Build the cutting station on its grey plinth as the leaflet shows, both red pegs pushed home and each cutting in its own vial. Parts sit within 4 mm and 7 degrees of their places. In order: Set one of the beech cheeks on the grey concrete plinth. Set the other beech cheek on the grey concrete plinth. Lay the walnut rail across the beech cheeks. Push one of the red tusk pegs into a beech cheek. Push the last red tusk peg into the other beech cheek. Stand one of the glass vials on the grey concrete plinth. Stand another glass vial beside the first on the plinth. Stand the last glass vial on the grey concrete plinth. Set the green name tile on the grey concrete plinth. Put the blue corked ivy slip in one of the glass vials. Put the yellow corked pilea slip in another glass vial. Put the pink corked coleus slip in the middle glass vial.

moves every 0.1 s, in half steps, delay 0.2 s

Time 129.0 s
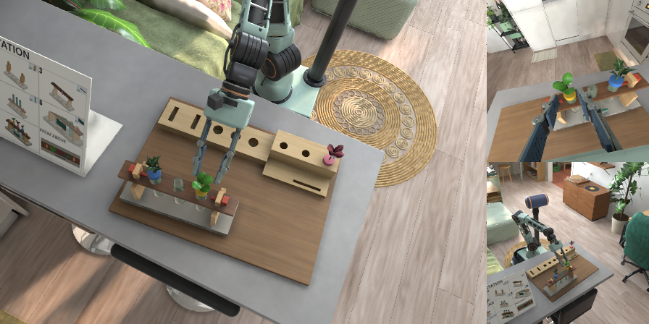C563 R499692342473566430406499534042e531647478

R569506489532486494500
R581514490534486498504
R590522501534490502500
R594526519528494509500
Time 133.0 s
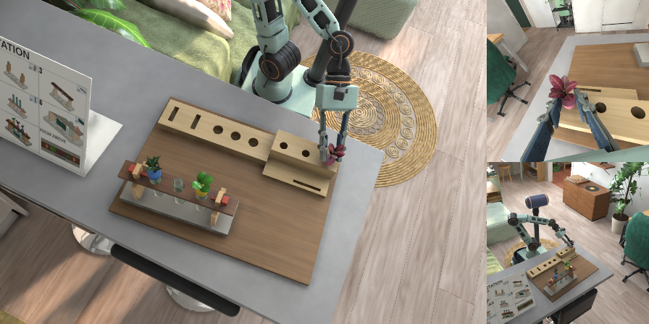C563 R581712366504565424400500495030e523651484

R502448499e492502497
R497448499e492502497
R483452497e487506501
R466456493500502500500e483510506
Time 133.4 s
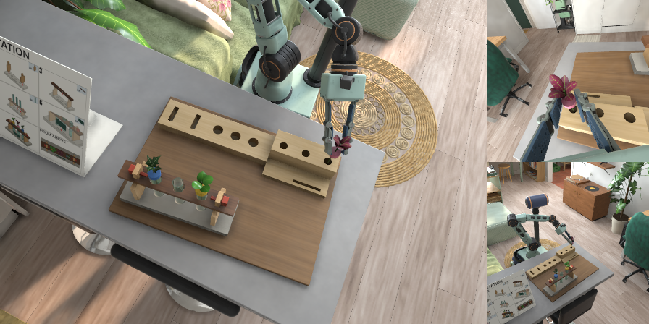C563 R581699366504565424400501495030e519652483

R442456489500506500500e478514510
R422454487498508501500e478514514
R408458484498512501500e483512516
R405460483500516500500e492508512
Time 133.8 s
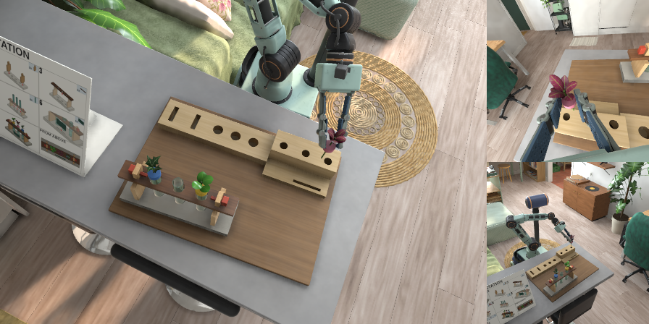C563 R569689364501565424400501499030e514655485

R404464481500520500500e500506509
R404466481500520500500e503502507
R401468480499518503500e504500505
R401470480499518503500e504498500
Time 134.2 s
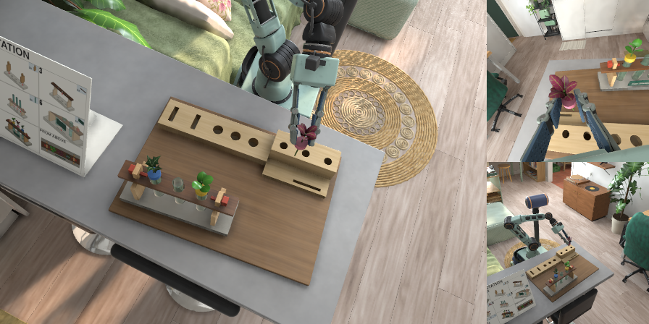C563 R551682361493566425400501510030e513656487

R403474480500518500500e507496497
R402476478500518500500e508492494
R400478477499520503500e510490489
R400482477499520503500e511490484
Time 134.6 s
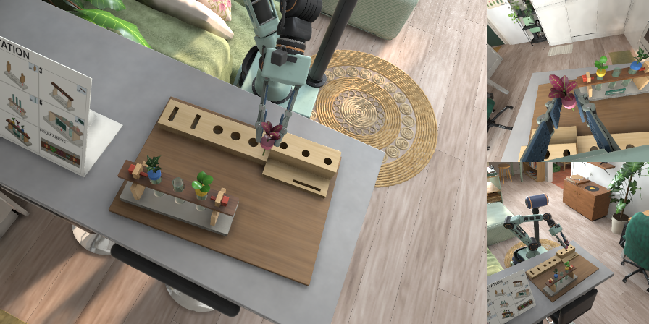C563 R529676356484566427403501523030e514656487

R399486475498518501500e511488480
R399490471498518501500e511486475
R400498468498518501500e512486468
R406508465499518503500e511488465
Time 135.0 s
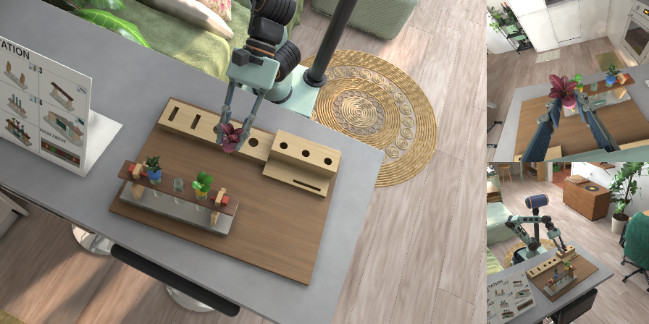C563 R504672350472566430407501537030e516653482

R414522464499514503500
R426534463498510501500
R451536469
R475532478
